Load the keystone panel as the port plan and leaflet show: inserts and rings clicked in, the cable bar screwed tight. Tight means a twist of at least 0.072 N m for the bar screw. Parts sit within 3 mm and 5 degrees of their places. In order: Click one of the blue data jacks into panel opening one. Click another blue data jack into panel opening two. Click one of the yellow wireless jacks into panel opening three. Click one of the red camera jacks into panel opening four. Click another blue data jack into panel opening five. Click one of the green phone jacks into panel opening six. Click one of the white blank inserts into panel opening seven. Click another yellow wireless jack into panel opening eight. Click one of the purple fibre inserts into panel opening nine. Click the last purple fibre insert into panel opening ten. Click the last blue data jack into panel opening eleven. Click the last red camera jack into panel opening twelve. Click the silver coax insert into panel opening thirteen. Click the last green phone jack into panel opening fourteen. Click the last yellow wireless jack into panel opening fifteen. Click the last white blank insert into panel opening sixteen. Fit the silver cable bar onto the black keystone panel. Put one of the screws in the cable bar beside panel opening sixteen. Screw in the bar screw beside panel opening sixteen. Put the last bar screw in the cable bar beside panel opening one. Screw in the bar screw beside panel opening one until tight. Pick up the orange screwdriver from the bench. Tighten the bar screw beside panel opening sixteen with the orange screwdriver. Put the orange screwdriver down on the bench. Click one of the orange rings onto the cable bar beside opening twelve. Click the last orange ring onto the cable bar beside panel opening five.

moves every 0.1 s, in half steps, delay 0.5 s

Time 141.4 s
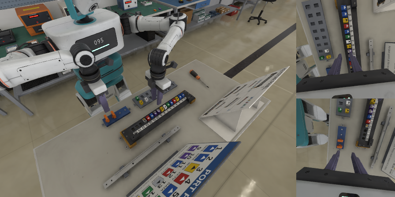C550 R447627342499600500561500421048e387555304 L509643363500600499561499421032e538570436

R557534583 L569482584
R556538579 L569482584
R552542571500500497500 L571482584
R539554553 L570482582
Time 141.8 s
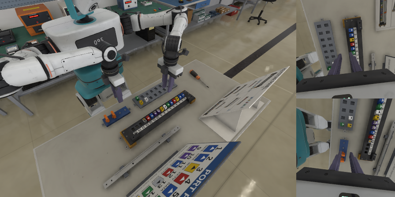C550 R461635363499600500561500421032e410554310 L526638384500600499562499421032e542569458

R526566536 L565484579
R513562518 L550486563
R505548506 L536490543
R501528499 L520494522
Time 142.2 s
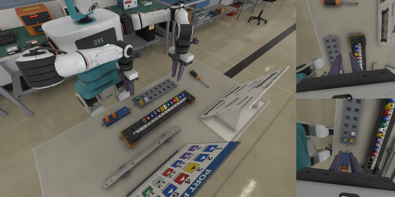C550 R474643381499600500561501421032e431558323 L541634403500600499562500421032e541571479

R500510497 L507498507
hold
hold
R500516497
